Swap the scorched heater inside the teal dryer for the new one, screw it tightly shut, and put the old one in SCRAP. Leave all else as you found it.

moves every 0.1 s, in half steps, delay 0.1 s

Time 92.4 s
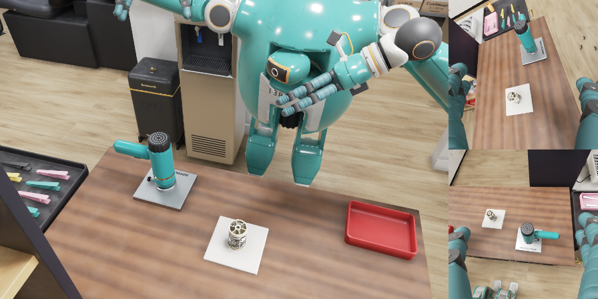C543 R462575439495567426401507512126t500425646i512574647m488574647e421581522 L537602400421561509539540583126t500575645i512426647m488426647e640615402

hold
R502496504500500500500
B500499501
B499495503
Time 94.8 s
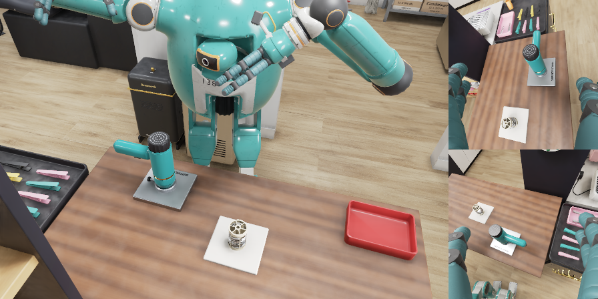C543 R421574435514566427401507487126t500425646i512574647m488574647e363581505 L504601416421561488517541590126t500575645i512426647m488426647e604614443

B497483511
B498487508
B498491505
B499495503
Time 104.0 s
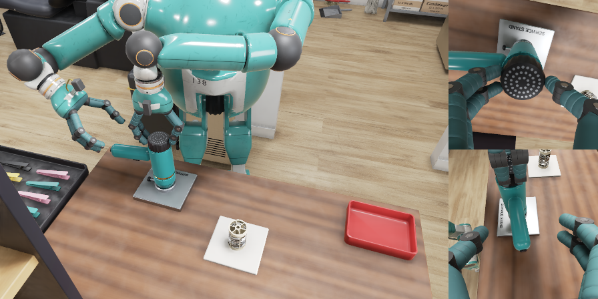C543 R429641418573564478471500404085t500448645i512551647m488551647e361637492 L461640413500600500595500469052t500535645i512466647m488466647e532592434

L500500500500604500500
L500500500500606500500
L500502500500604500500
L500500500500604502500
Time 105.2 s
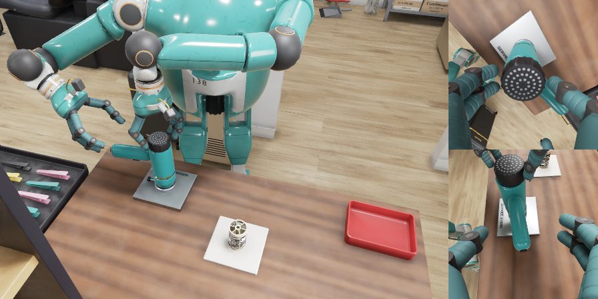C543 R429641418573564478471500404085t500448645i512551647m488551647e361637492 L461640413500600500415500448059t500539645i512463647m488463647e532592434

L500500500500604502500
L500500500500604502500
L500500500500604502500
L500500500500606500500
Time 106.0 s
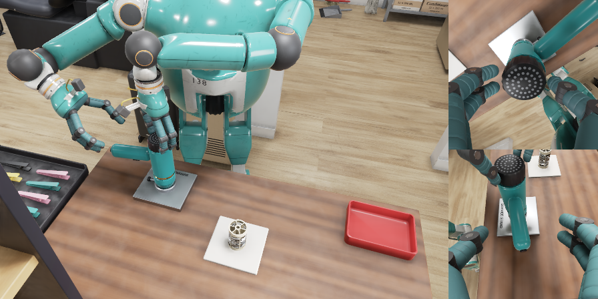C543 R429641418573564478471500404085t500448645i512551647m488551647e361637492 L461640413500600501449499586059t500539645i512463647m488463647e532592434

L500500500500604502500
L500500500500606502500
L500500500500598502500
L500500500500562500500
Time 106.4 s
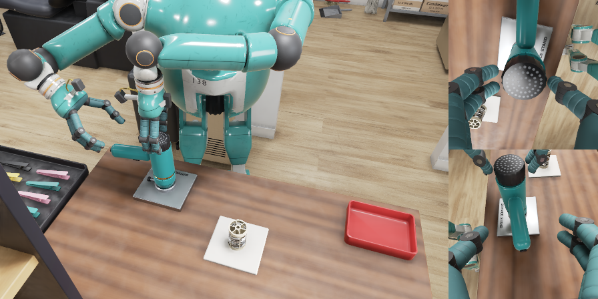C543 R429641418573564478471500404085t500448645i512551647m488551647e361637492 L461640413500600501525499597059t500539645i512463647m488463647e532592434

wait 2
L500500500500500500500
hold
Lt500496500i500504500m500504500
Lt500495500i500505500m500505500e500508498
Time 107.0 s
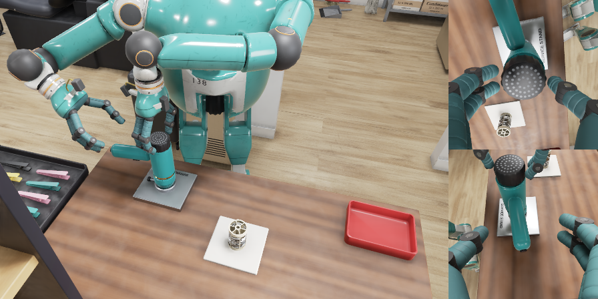C543 R429641418573564478471500404085t500448645i512551647m488551647e361637492 L461640413500600501550499586059t500539645i512463647m488463647e532592434

L500500500500498500500i500505500m500505500
L500500500500494500500t500495500i500505500m500505500
L500498500498492500500t500500501i500505500m500505500
L500500500500486500500t500501500i500506500m500505500
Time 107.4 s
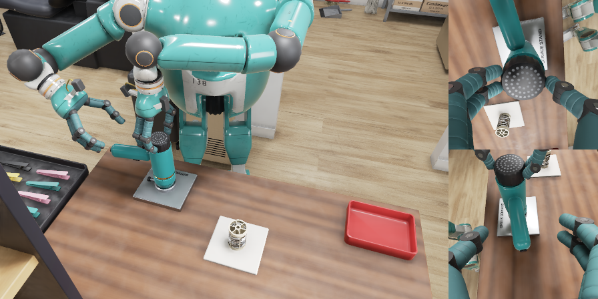C543 R429641418573564478471500404085t500448645i512551647m488551647e361637492 L461640413500600501548499588049t500534645i512468647m488468647e532593434

L500500500500476500500t500496499i500503499m500503499
L500500500500444500500t500485497i500509498m500509498
L502500500500414498500t500476494i500515496m500516496
L502500500500402498500t500474492i500517495m500518495
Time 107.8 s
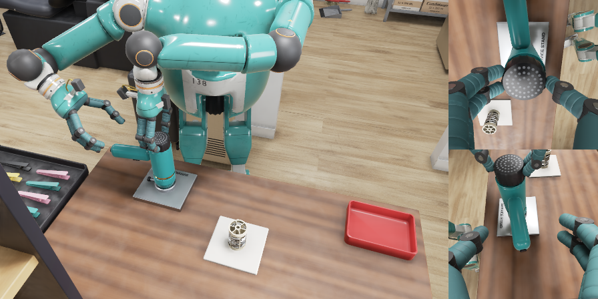C543 R429641418573564478471500404085t500448645i512551647m488551647e361637492 L461640413500600501518500598046t500533645i512470647m488470647e532593434

L500500500500398498500t500474492i500519495m500519495
L500500498500396500500t500475492m500520495
L500500498500396500500
L502500498500398500500
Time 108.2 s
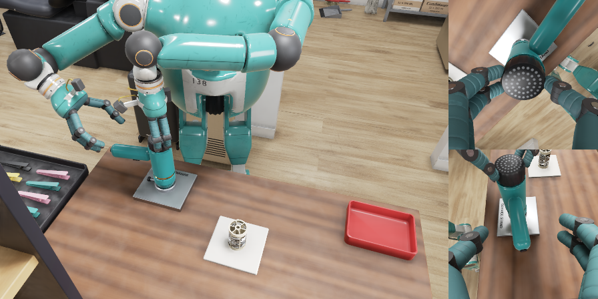C543 R429641418573564478471500404085t500448645i512551647m488551647e361637492 L461640413500600500444499583044t500532645i512471646m488471647e532592434

L500500498500396498500
L500500498500396498500e498504502
L500500498500396498500
L502500498500398500500
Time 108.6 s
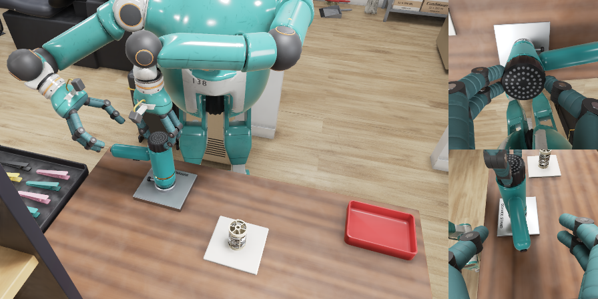C543 R429641418573564478471500404085t500448645i512551647m488551647e361637492 L461640413500600500404500529044t500532645i512471647m488471647e532592434

L502500498500398500500
L502498498500398498500
L502498498500396498500
L502500498500396498500
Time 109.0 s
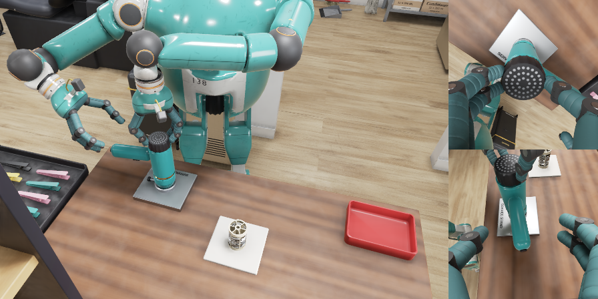C543 R429641418573564478471500404085t500448645i512551647m488551647e361637492 L461640413499600500411500454044t500532645i512471647m488470647e532592434

L502500498500396498500
L502498498502398498500
L502498498502398498500e498504500
L502500498500396498500
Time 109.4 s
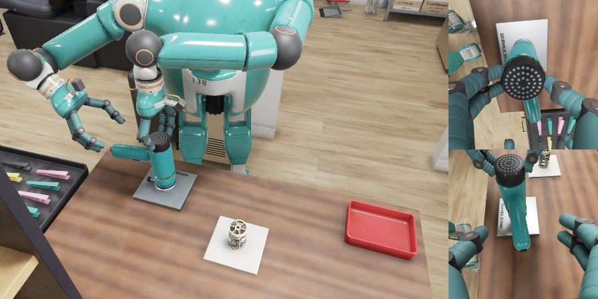C543 R429641418573564478471500404085t500448645i512551647m488551647e361637492 L461640413500600501478500402044t500532645i512470647m488470647e532592434

L502498500500396498500
L502498500500398498500
L502500500502398500500
L502498500500396500500
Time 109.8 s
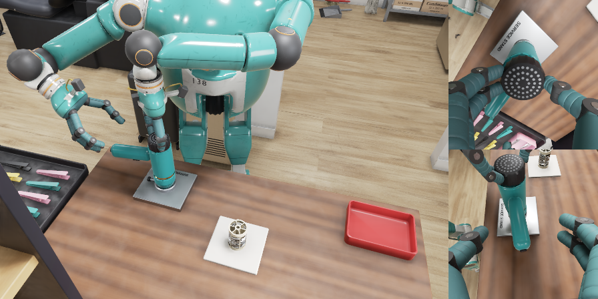C543 R429641418573564478471500404085t500448645i512551647m488551647e361637492 L461640413500600500553500415044t500532645i512470647m488470647e532592434

L502498500500396498500
L502498500502398498500
L502498500502406500500
L502498500500440500500
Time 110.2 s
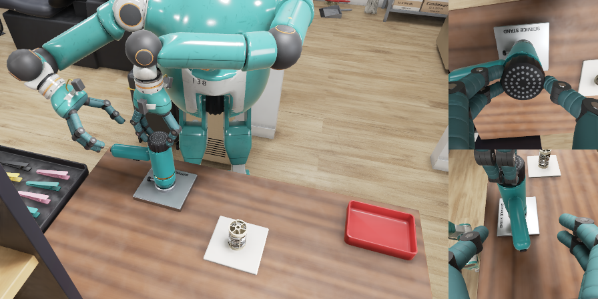C543 R429641418573564478471500404085t500448645i512551647m488551647e361637492 L461640413500600501597500476044t500532645i512470647m488470647e532591434

L502498500500478500500
hold
hold
Lt500488497i500510498m500511498
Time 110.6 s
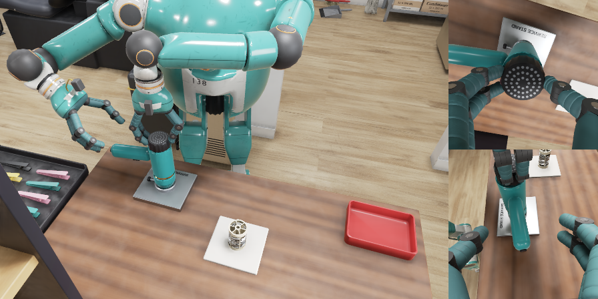C543 R429641418573564478471500404085t500448645i512551647m488551647e361637492 L461640413499600501600501494045t500532645i512470647m488470647e532591434

Lt500501500i500501500m500501500
L500500500500504500500t500502500i500499500m500499500
L500500500500512500500t500503500i500498500m500498500
L500500500500546500500t500503500i500497500m500497500
L500500500500584500500t500505500i500494499m500494499
L500500500500602500500e498508500
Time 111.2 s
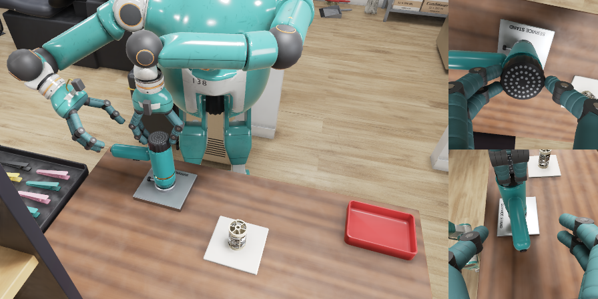C543 R429641418573564478471500404085t500448645i512551647m488551647e361637492 L461640413500600501595501470052t500535645i512467647m488467647e532591434

L500500500500604502500t500502500
L500500500500604502500i500499500m500499500
L500498500498606502500
L500500502500606502500
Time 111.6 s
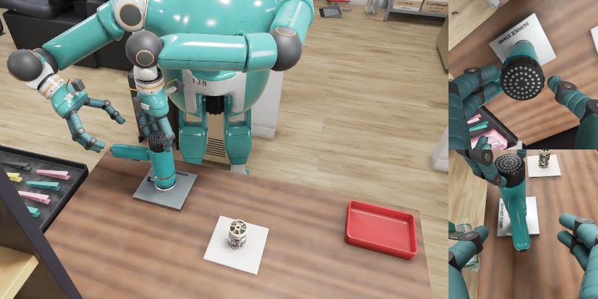C543 R429641418573564478471500404085t500448645i512551647m488551647e361637492 L461640413500600501546501411059t500538645i512462646m488462646e532592434

L500500500500604500500
L500500500500604500500
L498500500500606502500
L500500500500604502500
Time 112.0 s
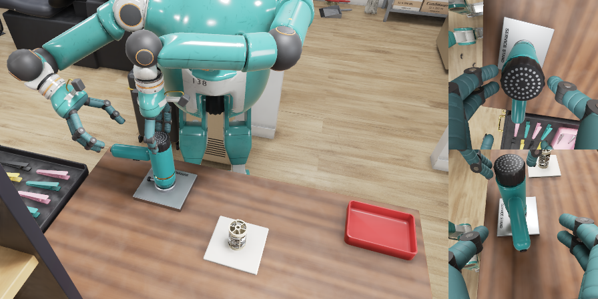C543 R429641418573564478471500404085t500448645i512551647m488551647e361637492 L461640413500600501478501402059t500538645i512463647m488462647e532592434

L500500500500604502500
L500500500500606502500
L500500500500604502500
L500500500500606502500
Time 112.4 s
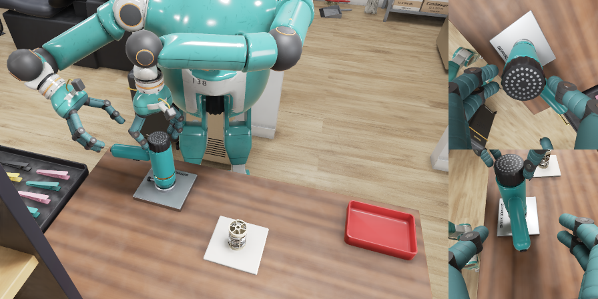C543 R429641418573564478471500404085t500448645i512551647m488551647e361637492 L461640413500600501410500456059t500538645i512463647m488462647e532592434

L500500500498606500500
L500500500498604500500
L500500500500604502500
L500500500500604502500
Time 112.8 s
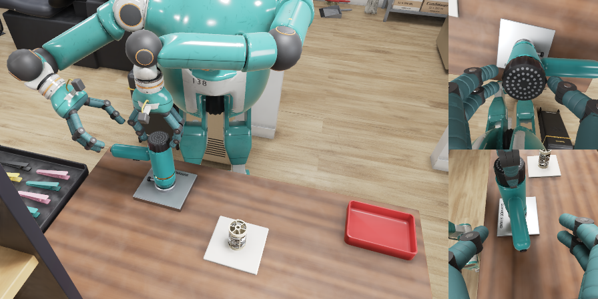C543 R429641418573564478471500404085t500448645i512551647m488551647e361637492 L461640413500600500406500533059t500538645i512463647m488462647e532592434

L500500500500604502500
L500500500500604500500
L500500500500604500500
L500500500500604502500
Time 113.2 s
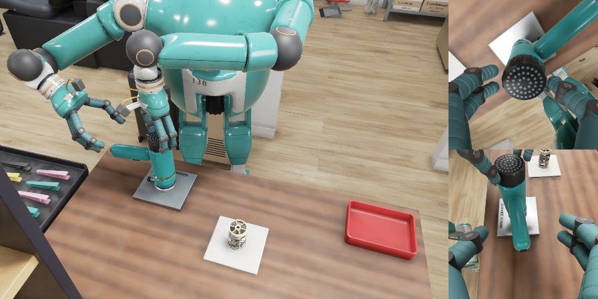C543 R429641418573564478471500404085t500448645i512551647m488551647e361637492 L461640413500600500457500590059t500538645i512463647m488462647e532592434

L500500500500606502500
L500500500500606500500
L500500500500596500500
L500500500500560502500
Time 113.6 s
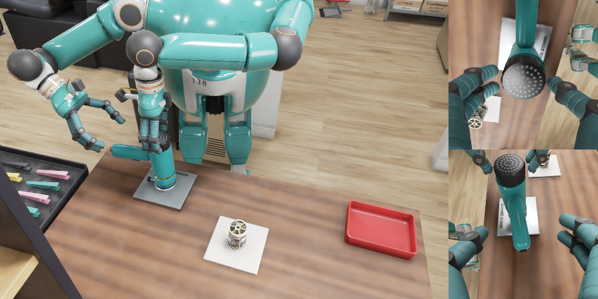C543 R429641418573564478471500404085t500448645i512551647m488551647e361637492 L461640413500600500535500594059t500538645i512463647m488462647e532592434

hold
hold
hold
hold
hold
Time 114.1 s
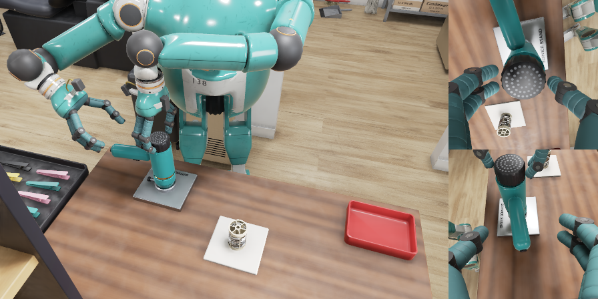C543 R429641418573564478471500404085t500448645i512551647m488551647e361637492 L461640413499600500550500586059t500538645i512463647m488462647e532592434

hold
L500502502
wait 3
Lt500495500i500505500m500505500
L500500498500498500500
L500500498500496498500t500495500i500505500m500505500
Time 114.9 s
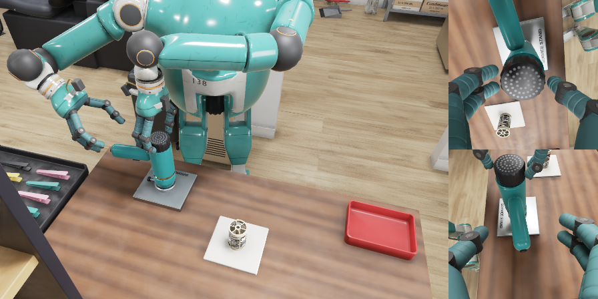C543 R429641418573564478471500404085t500448645i512551647m488551647e361637492 L461640413499600500550500586057t500538645i512463647m488463647e532592434

L500500500500494498500t500495500i500505500m500505500
L500500502500486500500t500501500i500505500m500505500
L500500500500474500500t500501500i500501500m500505500
L500500500500444500500t500499500m500501500e498508500
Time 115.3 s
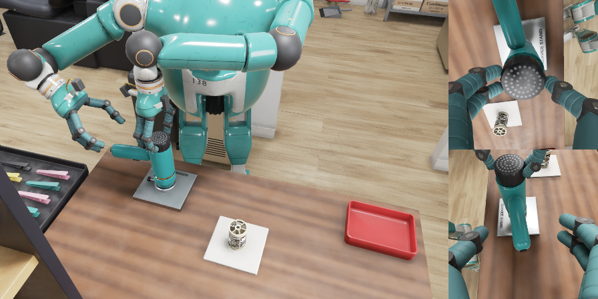C543 R429641418573564478471500404085t500448645i512551647m488551647e361637492 L461640413500600500542500591049t500534645i512468647m488469647e532592434

L500500500500414500500t500488498i500507499m500506499
L500500500500400500500t500479495i500514497m500512497
L500500500500398498500t500474492i500519495m500518495
L500500498500398498500
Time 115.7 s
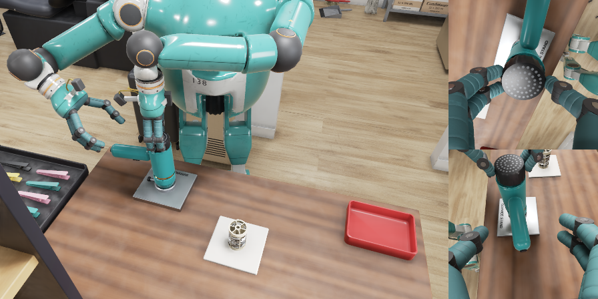C543 R429641418573564478471500404085t500448645i512551647m488551647e361637492 L461640413500600501480499598045t500532645i512469647m488470647e532593434

L500498498500398498500t500475492i500519495m500519495
L500498498500396500500
L500498498500398500500
L500498496500396498500
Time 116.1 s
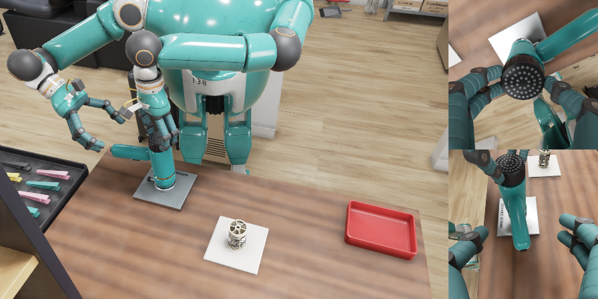C543 R429641418573564478471500404085t500448645i512551647m488551647e361637492 L461640413499600501417499556045t500532645i512470646m488471646e532592434

L502498496500398498500
L502498496500398498500
L502498496500396498500e500504500
L502498498500396498500
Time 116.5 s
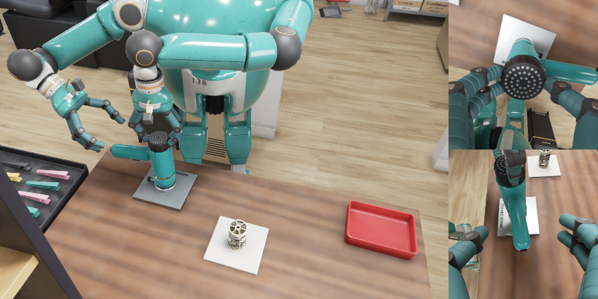C543 R429641418573564478471500404085t500448645i512551647m488551647e361637492 L461640413500600501402500482045t500532645i512470646m488471647e532592434

L504498498500398498500
L504498498500398498500
L504498498500396498500
L504498498500396498500
